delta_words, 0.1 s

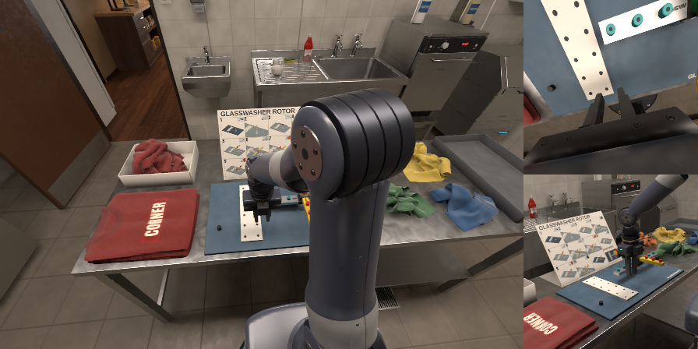R 2 602 400, 1 100 0, 100 -1 9, 27. Base. Head -6 45. Camera 706, 0 71 71, 100 0 0

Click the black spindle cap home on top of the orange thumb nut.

R left 60 down 19 away 5 tipleft 1 B500500500
